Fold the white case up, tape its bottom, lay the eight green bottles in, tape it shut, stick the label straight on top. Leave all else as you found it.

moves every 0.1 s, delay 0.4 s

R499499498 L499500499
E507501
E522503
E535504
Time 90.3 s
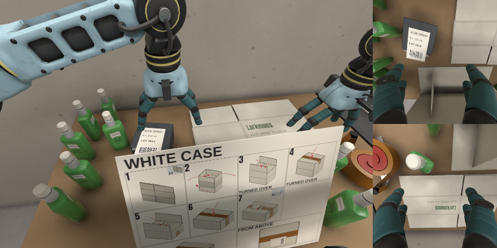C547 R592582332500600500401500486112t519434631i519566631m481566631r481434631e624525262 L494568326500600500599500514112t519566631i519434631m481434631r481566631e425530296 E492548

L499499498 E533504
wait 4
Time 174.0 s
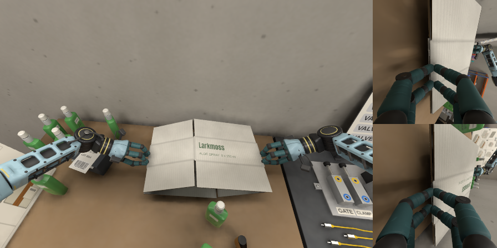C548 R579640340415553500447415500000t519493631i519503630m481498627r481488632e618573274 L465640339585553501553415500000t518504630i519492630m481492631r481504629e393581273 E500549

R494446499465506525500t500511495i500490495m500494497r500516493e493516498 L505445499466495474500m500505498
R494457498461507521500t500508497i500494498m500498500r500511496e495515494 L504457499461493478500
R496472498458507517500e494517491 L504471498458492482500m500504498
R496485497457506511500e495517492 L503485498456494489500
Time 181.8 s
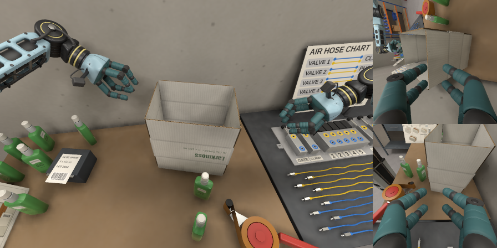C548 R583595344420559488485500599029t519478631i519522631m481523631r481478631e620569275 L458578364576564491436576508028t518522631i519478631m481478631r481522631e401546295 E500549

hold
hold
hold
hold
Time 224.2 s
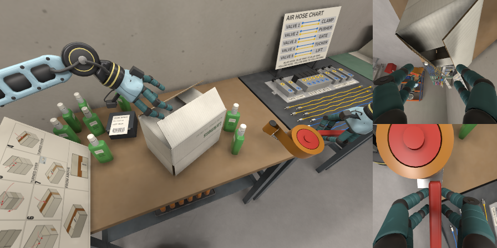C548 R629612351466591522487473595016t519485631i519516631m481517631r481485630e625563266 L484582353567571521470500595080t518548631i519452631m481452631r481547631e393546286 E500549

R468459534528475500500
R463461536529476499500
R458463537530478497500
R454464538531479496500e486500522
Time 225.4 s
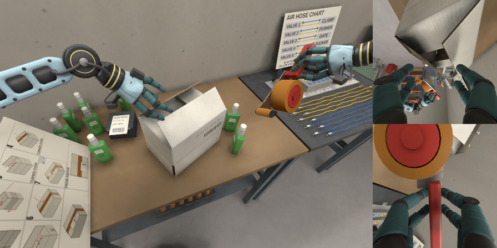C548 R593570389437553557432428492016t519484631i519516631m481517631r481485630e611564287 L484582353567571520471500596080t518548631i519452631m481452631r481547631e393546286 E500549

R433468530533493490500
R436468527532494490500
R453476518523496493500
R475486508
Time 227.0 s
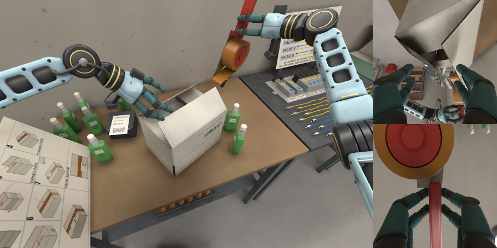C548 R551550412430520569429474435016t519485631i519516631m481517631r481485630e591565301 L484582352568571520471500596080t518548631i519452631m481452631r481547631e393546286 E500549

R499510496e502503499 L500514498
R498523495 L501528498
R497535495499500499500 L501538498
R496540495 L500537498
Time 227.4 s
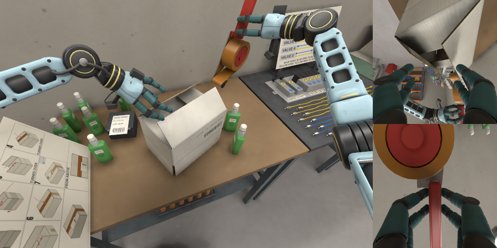C548 R551550412430521569428474435016t519485631i519516631m481517631r481485630e591565301 L484582352568571520471500596080t518548631i519452631m481452631r481547631e393546286 E500549

R495540494t500521490i500468481 L499534498
R495538494 L499530498
R495532494 L500524498
R496526495 L500520498
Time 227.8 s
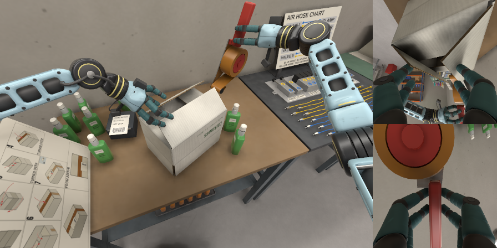C548 R550560411431522569428474435016t519485631i519516631m481517631r481485630e592570299 L484593352568571520471500596081t518548631i519452631m481452631r481547631e393550286 E500549

R496517495 L500515499500499500500
R495509494 L500511499t502500500
R484499485 Lt502501499i500499500
R474492475 L500506499
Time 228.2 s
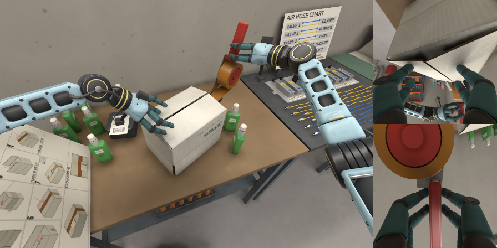C548 R548572410431522569428474435016t519485631i519516631m481517631r481485630e592577297 L484601353568571521471500596079t518548631i519453631m481452631r481547631e394553287 E500549

R470489472e514507488
R475488476e511503491 Lt502502500
R483492485i500470483r500529483e506500496
R491494492
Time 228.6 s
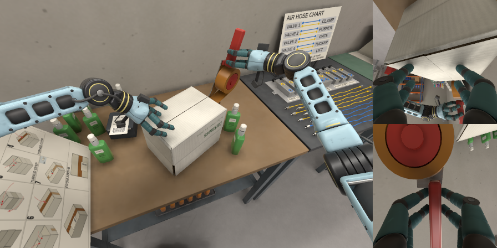C548 R544574406431522569428475436016t519484631i519516631m481517631r481485630e594580294 L484602353568570521471500596079t518547631i519452631m481452631r481547631e394554287 E500549

R496493497i500473484r500527484 Li500499501
R497488499498499503500
R498484499
R498482498 Lt502503501
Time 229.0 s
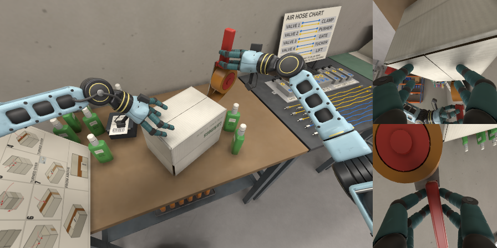C548 R538571400431522569427477435016t517481631i519513630m481519631r481487630e597581292 L484602353568571521471500596079t518547631i519452631m481452631r481547631e393554287 E500549

R498482498
R498482498
R497484499 Lt502503500
R497485499
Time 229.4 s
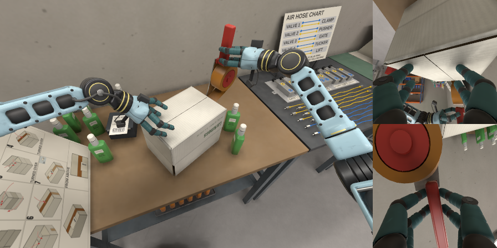C548 R538567400431522569428477435016t517481631i519513630m481519631r481487630e597579293 L484602353568571520471500596079t518547631i519452631m481452631r481547631e393554287 E500549

R497490499
R500493501 Lt502504499
R512499512499500502500 Li500498501
R522502520500500500500
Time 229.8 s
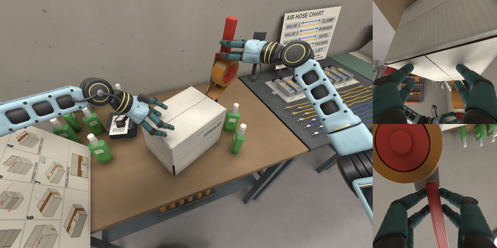C548 R538562400431522569428478435016t517481631i519513630m481519631r481487630e597578294 L484602353568571521471500596079t518547632i519452631m481452631r481547631e393554287 E500549

R514493513504500496500
R498481498508500492500t501523490i499470483m499467482r499529483 Li500498500
R479474481512500487500 L499506499
R470477472514501484500
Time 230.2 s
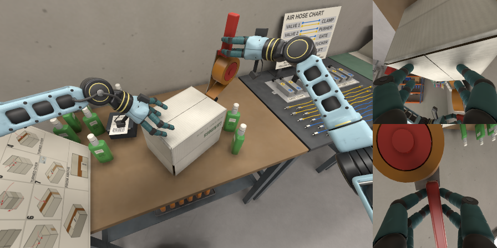C548 R541561403431522569428478434016t518483631i519515630m481518631r481486630e596576296 L484602353568571521471500596080t519549631i519452631m481452631r481547631e394554287 E500549

R465483468516500482500 Li500498500
R463489467517500482500i499468482m499468482r499530483 Lt501502500
R462496466517499482500
R461502466517499481500
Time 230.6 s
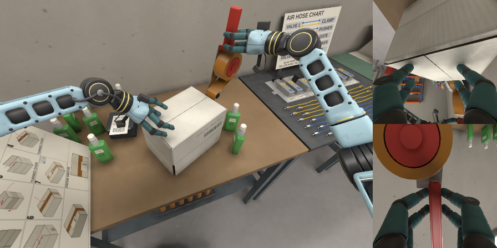C548 R537555400434522572426496433016t519485631i519516631m481517631r481486630e598574295 L484602353568570521471500596081t519549631i519452631m481452631r481547631e394554287 E500549

R461506466517499481500
R461509466517500481500 Lt501501500
R463514467517500481500
R464517468517500481500
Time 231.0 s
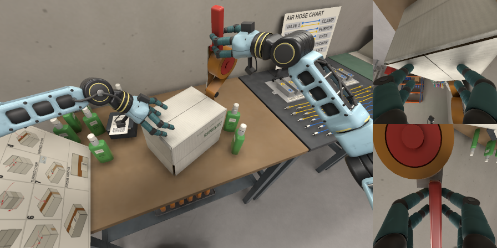C548 R525553389439522576428525435016t519485631i519517631m481517631r481485630e601575293 L484602353568570521471500596081t519549631i519452631m481452631r481547631e394554287 E500549

R466521469517499481500
R466524470516499482500
R468529471513499486500
R470532473509500491500 Li500498500
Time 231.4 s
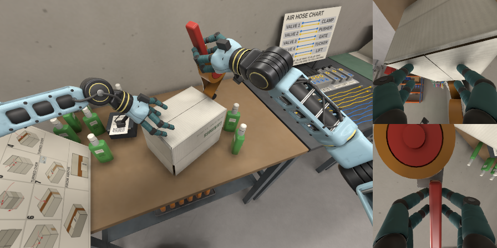C548 R512557378444519580437553443016t519485630i519517631m481517631r481485630e599579292 L484602353568570521470500596081t519548631i519452631m481452631r481547631e394554287 E500549

R477526479505500495500
R484517486502500497500 L499504499i500497500
R488508489i499470483r499527484 L496495500501499499500i500497500
R487504489 L491484503501499497500
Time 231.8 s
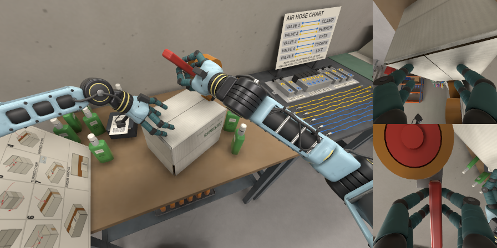C548 R501566368446515583448572454016t519484631i519516631m481518631r481486630e594587290 L484602353568570521470500596081t519549631i519452631m481452631r481547631e394554287 E500549

R484501486 L481473513503497493500t501500500
R484500484 L474468521503497491500t500499500i500501500
R488500487 L478477518503497493500t499499500
L489488510i500502500
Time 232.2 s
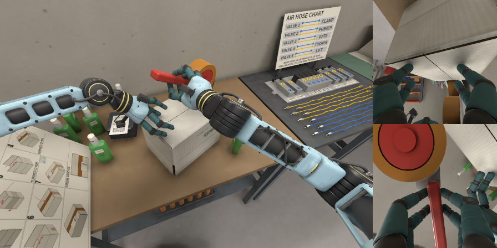C548 R496570363447515584452576456016t518483631i519515631m481519631r481487630e591590289 L483601353568570522470500595083t519549631i519450631m481452631r481547631e393553286 E500549

hold
L502499500
hold
hold
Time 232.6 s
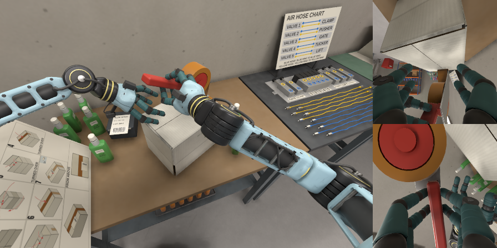C548 R492570359447515584452576456016t518483631i519515631m481519631r481487630e589591290 L477592359573563526467500594082t519549631i519451631m481452631r481548631e391553283 E500549

hold
Ri499470483m499465481r499526485
L503500499
hold
hold
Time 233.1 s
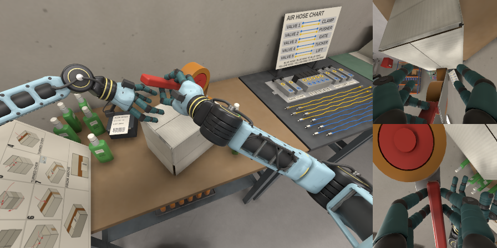C548 R492570359447515584452576456016t518483631i519515631m481519631r481487630e588591290 L477592359573563526467499594081t519549631i519452631m481452631r481548631e391553283 E500549

hold
hold
R498501496 L488497518502499495500t500488500i500512500m500512500r500488500
R494501493 L478496536503497491500
R490501490499500502500 L475498548505495487500t500488500i500511500m500511500r500489500
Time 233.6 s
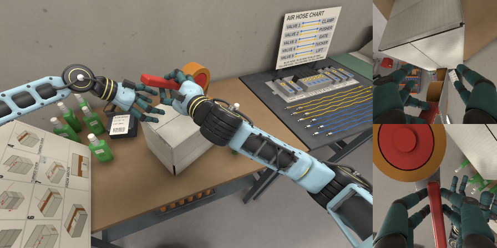C548 R492570359447515584452576456016t518483631i519515631m481519631r481487630e588591290 L477592359573563526467499594081t519549631i519452631m481452631r481548631e391553283 E500549

R488502489 L482502546505495487500t500488500i500512500m500512500r500489500
R487502487 L491505535505494487500t500488500i500512500m500512500r500488500
R485501484 L497505522505495489500t500488500i500512500m500512500r500488500
R480501479499500502500i499471483m499465481r499526485 L504504512504496492500t500488500i500512500m500513500r500487500
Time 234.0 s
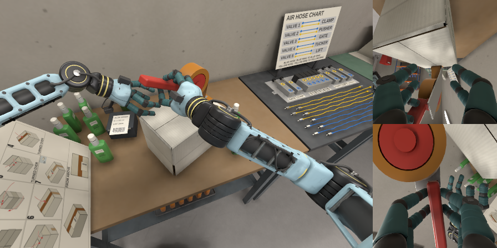C548 R490571357447515584452576456016t518483631i519515631m481519631r481487630e586592290 L471591369577556529465500594059t519537631i519462631m481462631r481537631e393557285 E500549

R475501475 L509502507t500490500i500513500m500513500r500488500
R470502471499500501500i499471484m499465481r499526486 L512502504t500494498i500509497m500509497r500491497
R467502469i499471484m499465481r499526486 L513503500t500497500i500504500m500505500r500495500
R465502467i499471483m499465480r499526485 L511505496t500494498i500509497m500509497r500490497e502499502
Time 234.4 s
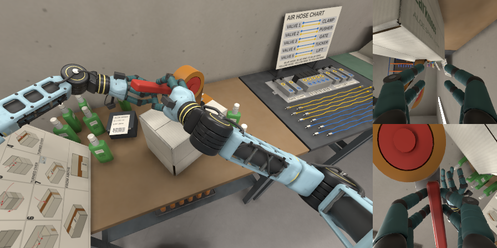C548 R485571352447514584452577457016t518483631i519515631m481519631r481487630e582594290 L469593379583543536460500592030t519522631i519476631m481476631r481524631e396563287 E500549

R463502465499499502500i499471483m499465480r499526485 L511506492t500488496i500518493m500518493r500482493
R463502464i499471484m499465481r499526486 L510507489t500498499i500503499m500503499r500497499
R463502464499499501500i499471484m499465481r499526486 L510509488t500505503i500494503m500494503r500507503
R465502466499500501500i499471484m499465481r499526486 L510512489t500507503
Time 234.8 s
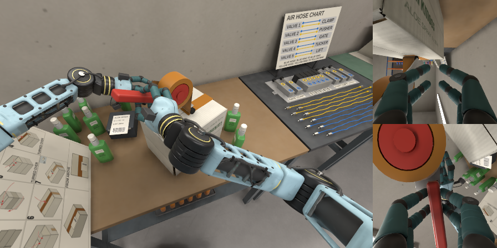C548 R475572344448514584453577457016t518483631i519515631m481519631r481487630e574596290 L473594380583542537459500591016t519515630i519484630m481485630r481515630e398564289 E500549

R466502468i499471483m499465480r499526485 L509513490
R470502471i499471483m499465480r499526485 L508514492
R474501475499499502500i498471484m499465481r498526486 L506513494
R480501479i498471484m499465480r498526486 L504512496m500499500
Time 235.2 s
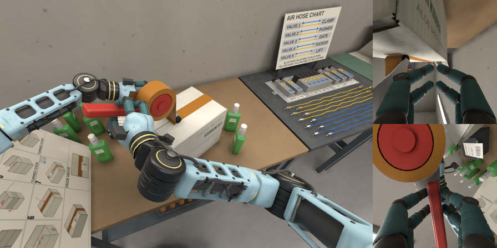C548 R461572331448514584454578458016t518483631i519515631m481519631r481487630e558598289 L476597377583542537459500591011t519514631i519487630m481488630r481513630e397564288 E500549

R484500483499500501500i498471484m498465480r498526486 L502509498
R484499483501500499500i498471484m498465480r498526486
R483499483503500497500i498471484m498465480r498526486 L501507499
R486504487i498471483m498465480r498526485 Lt500499500
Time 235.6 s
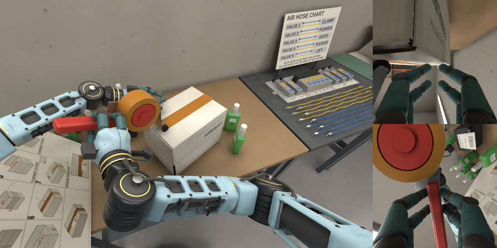C548 R452573323448514584455579459016t518483631i519515631m481519631r481487630e550598288 L478601375583542537459500591014t519515631i519485631m481486631r481515631e397566288 E500549

R492509494501499499500i498467481m498466481r498529483
R505506504501499499500i498467481m498467481r498530482
R516498513502500498500i498467481m498467481r498530482
R521489518502500498500t500520491i498467482m498468482r498531483
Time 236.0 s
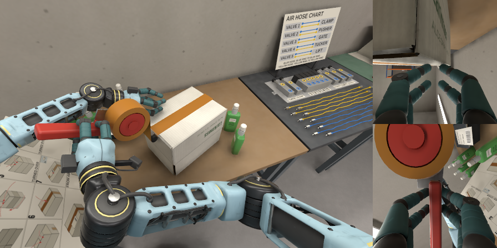C548 R445573317448513585457581461016t519486631i519517631m481517630r481485631e542597287 L478602375583541538459500591014t518516631i519486631m481485631r481515631e398567288 E500549

R520484516i498467482m498468482r498530483 Li500499501
R513488511i498466482m499468482r498531483 Lt501499500
R507495506t499518491i499465481m499469482r499532482
R503503503t499517492i499465482m499470483r499532482 Li500498501
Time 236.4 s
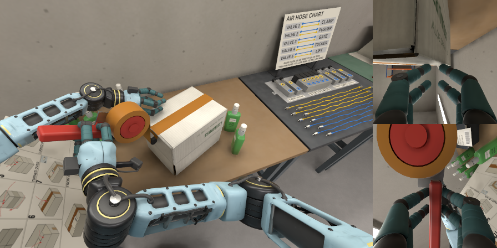C548 R448574320448513584458582462016t520486631i519518631m481516630r481485631e546598288 L478602375583541538459500591014t518516631i519485631m481485631r481515631e398567288 E500549

R503509502i499466482m499471483r499532482 Lt501498500
R503513501i499466482m499471484r499532483
R502515501i499466482m499472484r499532482
R502515501i499466482m499472484r499532482
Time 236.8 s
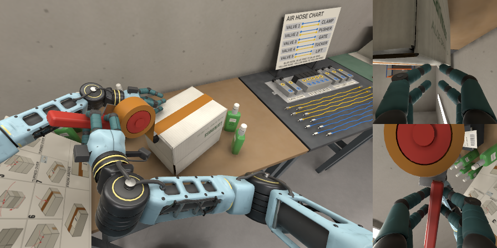C548 R451572322448513584457581461016t520487630i519519631m481515630r481483631e548597289 L479602376583541538459500591014t518516631i519485631m481485631r481515631e398567289 E500549

R502515501t499516492i499467482m499472484r499532482 Lt501499499
R502514501i499467483m499472485r499532483
R502513501
Rt499517492i499466482m499472484r499532482
